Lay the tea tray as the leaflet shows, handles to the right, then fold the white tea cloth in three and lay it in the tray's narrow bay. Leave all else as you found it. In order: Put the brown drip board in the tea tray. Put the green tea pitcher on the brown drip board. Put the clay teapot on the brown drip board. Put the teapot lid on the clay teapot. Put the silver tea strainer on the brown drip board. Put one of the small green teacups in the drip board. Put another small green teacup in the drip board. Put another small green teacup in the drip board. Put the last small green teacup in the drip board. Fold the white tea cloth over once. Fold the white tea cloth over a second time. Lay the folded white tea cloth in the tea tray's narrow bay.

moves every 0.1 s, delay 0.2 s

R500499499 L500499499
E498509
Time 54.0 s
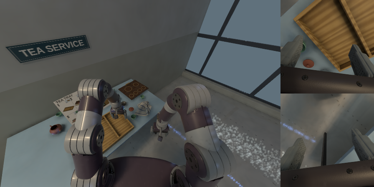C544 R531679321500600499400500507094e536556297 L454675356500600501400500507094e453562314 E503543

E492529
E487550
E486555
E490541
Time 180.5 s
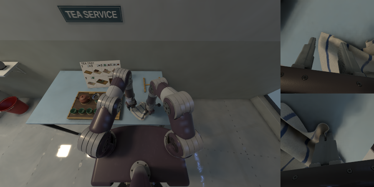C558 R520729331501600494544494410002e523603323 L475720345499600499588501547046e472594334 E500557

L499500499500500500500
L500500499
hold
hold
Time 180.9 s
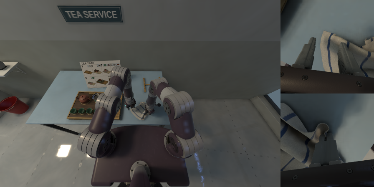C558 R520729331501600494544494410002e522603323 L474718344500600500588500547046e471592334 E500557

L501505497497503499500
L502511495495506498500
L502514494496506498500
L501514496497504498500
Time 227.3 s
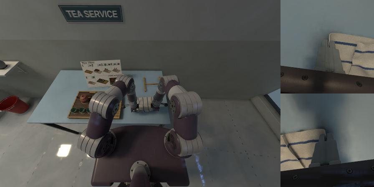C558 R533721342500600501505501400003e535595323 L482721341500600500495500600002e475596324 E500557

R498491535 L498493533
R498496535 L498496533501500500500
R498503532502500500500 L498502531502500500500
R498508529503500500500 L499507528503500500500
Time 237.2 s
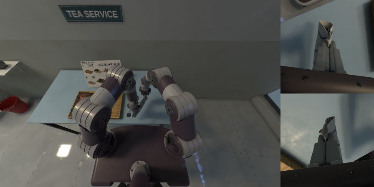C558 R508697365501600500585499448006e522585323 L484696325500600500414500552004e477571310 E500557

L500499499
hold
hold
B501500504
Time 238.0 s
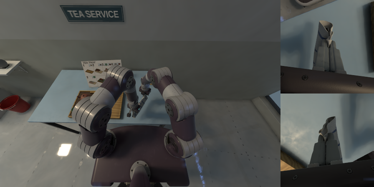C558 R508697365500600500586500449006e521585324 L484696326500600500414500551004e476572311 E500557

B521503563
B524503569
B525504573
B525504573
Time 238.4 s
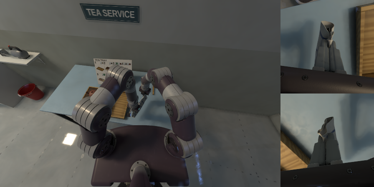C558 R508697365500600500586500448006e521585323 L484697325500600500414500551004e476572311 E500557

B524503570
B522503564
B518503555
B514502543
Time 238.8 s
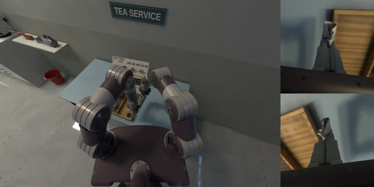C558 R508697364500600500586500448006e522585322 L484697325500600500414500551004e477571310 E500557

B510501529
B505501514
hold
hold
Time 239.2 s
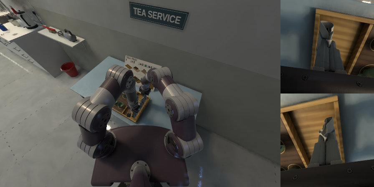C558 R508697364501600500586500448006e522585322 L485697325500600500414500551004e477571309 E500557

hold
hold
hold
hold
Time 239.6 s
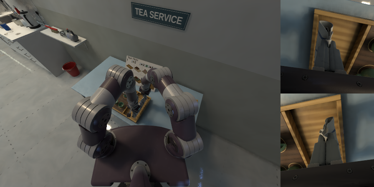C558 R508697364500600500586500449006e522585323 L484696325500600500414500551004e477571310 E500557

hold
hold
hold
hold
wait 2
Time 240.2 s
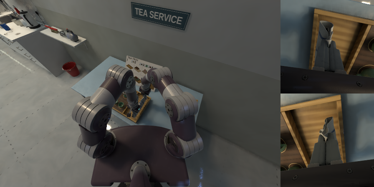C558 R508697364500600500586500449006e522585323 L484697325500600500414500551004e477571310 E500557

hold
hold
hold
hold
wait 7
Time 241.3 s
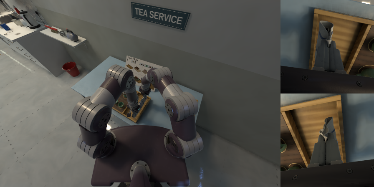C558 R508697364500600500586500449006e522585323 L484697325500600500414500551004e477571310 E500557

hold
hold
hold
hold
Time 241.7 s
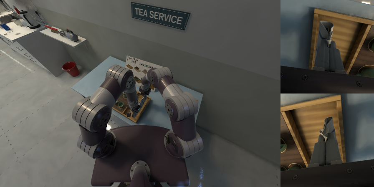C558 R508697364500600500586500449006e522585323 L484697325500600500414500551004e477571310 E500557

hold
hold
hold
hold
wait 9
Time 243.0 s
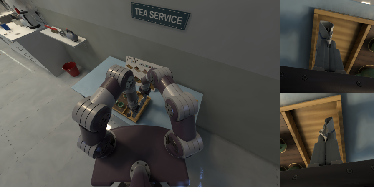C558 R508697364500600500586500449006e522585323 L484697325500600500414500551004e477571310 E500557

hold
hold
hold
hold
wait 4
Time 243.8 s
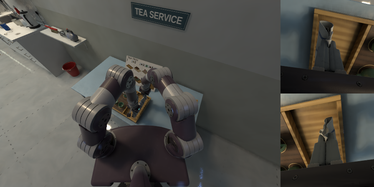C558 R508697364500600500586500448006e522585323 L484697325500600500414500551004e477571310 E500557

hold
hold
hold
hold
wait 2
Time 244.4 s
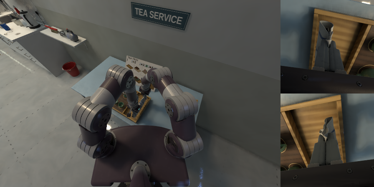C558 R508697364500600500586500449006e522585323 L484697325500600500414500551004e477571310 E500557

hold
hold
hold
hold
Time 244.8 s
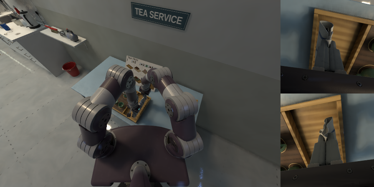C558 R508697364500600500586500449006e522585323 L484697325500600500414500551004e477571310 E500557

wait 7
R502508499 L501509500
R505518500500501500500 L503519501500501500500
R506525501 L504525502
R505526502 L503526502
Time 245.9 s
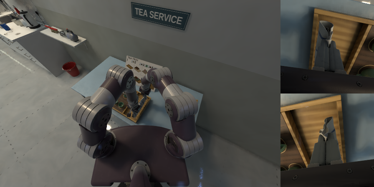C558 R508698365500600500586500449006e522586323 L485698325500600500414500551004e477573311 E500557

R498523504501501500500 L496524504
R489519507501501501500 L488519507501501500500
R484517509 L484517509
R483516509502500502500 L483517510502500502500
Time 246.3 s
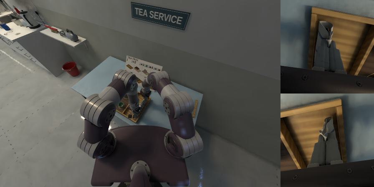C558 R509709366500600500585500447006e521595326 L485709327500600499415500553004e479583315 E500557

R484516508502500503500 L485516509503499503500
R486516507503500503500 L486515507503499503500
R489515506503500503500 L489515506502500503500
R492513505502500503510 L491514505502500503512
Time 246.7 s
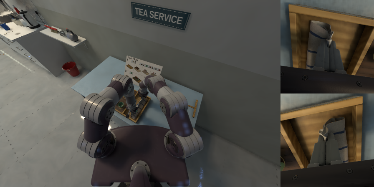C558 R502718370498600501585503447006e518607328 L478718331497600502415497553004e473594316 E500557

R496508502 L495508503
L499501501501500501500
R500499499
R499499499501500501500 L500499500
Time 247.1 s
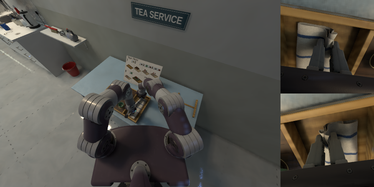C558 R499723372495600503585506447016e518612328 L474723333495600503415494553016e471599314 E500557

R494500503501500502500 L494500503501500502500
R489500507502500503500 L488501506502500503500
R486501508503500504500 L486501508503500504500
R486500507503500504500 L487500508503500504500
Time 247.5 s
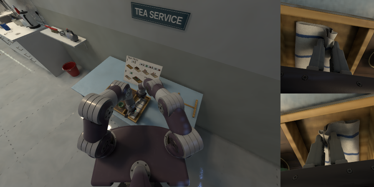C558 R497723373493600504584508447016e517613328 L473723335492600504416491553016e470600313 E500557

R491500504 L491499504
R497499501 L497499501
hold
hold
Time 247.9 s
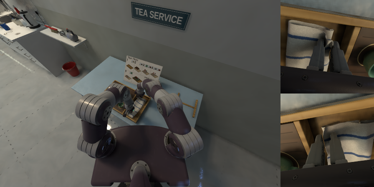C558 R493724376489599507584513447016e516615328 L468724337489599507416487552016e468601312 E500557

hold
hold
hold
L501500500
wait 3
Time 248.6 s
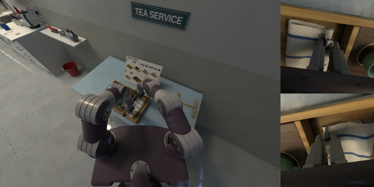C558 R493723376489599507584514447016e516615328 L468724338488599507416486552016e468601312 E500557

R502488498499500499500 L501493498
R504476497499500498500 L502485497499500499500
R505468496498500497500 L503479497499500497500
R505465495497500496500 L503476496498500497500
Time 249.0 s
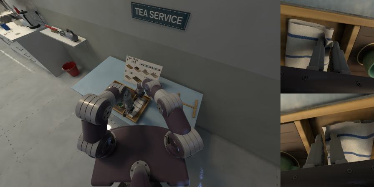C558 R493722376489599507584513447016e516613328 L468723337488599507416486552016e468600311 E500557

R504462496497500496500 L503474497498500497500
R505461496497500496500 L504474497498500497500
R504460497497500496500 L504474497498500497500
R505459496497500496506 L503474497498500498500
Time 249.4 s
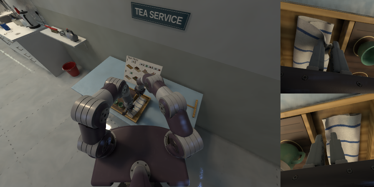C558 R495707375494600504584508447016e516600327 L470713337493600505416491553016e468590313 E500557

R512460491498503497500 L503473497498500498500
R522465484498508497516 L503473497498500498500
R535477476499513498500 L502471498498500498500
R544490469499517499512 L499470499498500498512
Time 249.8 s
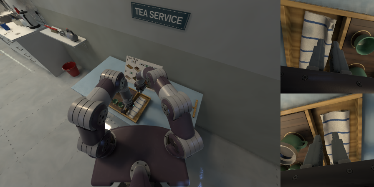C558 R498691373498600501584502445022e518586324 L471702336496600503415495553016e467578313 E500557

R549496466499519500500 L492471501498500498500
R549496466499519500512 L482475502499500499533
R549496466499519499500 L472482504
R549497465499519499512 L465489505499500500540
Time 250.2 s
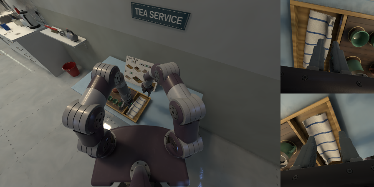C558 R515685361499600501569501427046e527573318 L470689336500600501415499553016e463567310 E500557

R548497466499518499500 L463494505499500500529
R546497468499518499506 L466495505500500500519
R538497473499515499500 L473496504
R528498479499511499500 L481497502
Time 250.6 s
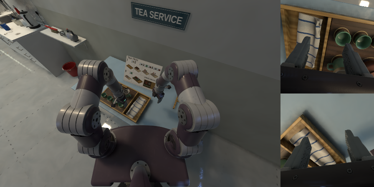C558 R535683347499600501546501411070e539566312 L456684338501600500415501553066e454563309 E500557

R515499488 L490498501
L496499500
R501499499
R500499499500501500500
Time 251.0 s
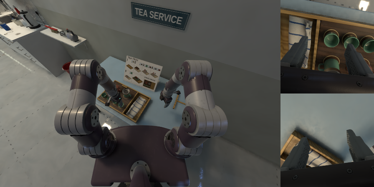C558 R547683339500600500531500405076e546563308 L448683340501600500415501553075e448563309 E500557

hold
R500499499500500500500
hold
hold
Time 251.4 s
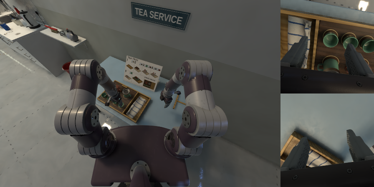C558 R547683339500600500530500405076e546563308 L448683340500600500415500553075e448563309 E500557

hold
hold
hold
hold
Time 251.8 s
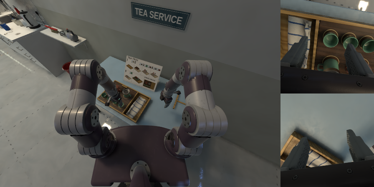C558 R547682339500600500531500405076e546563308 L448683340500600500415500553075e448563309 E500557

hold
hold
hold
hold
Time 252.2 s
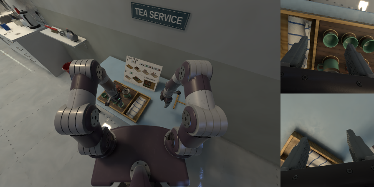C558 R547682339500600500531500405076e546563308 L448683340500600500415500553075e448563309 E500557

done
